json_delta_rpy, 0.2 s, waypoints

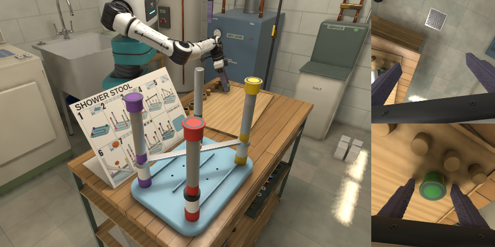R 549 17 34, 34 -2 -94, 6 100 0, 71. L 420 308 340, 0 0 -100, 0 100 0, 128. Base. Camera 504 -1269 618, -12 82 -55, 99 15 0

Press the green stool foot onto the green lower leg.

{"right": {"position": {"x": 0.0, "y": -0.2, "z": 0.1}, "grip": 0.24}, "base": {"forward": 0.1, "left": 0.0, "turn_left": 0.0}}
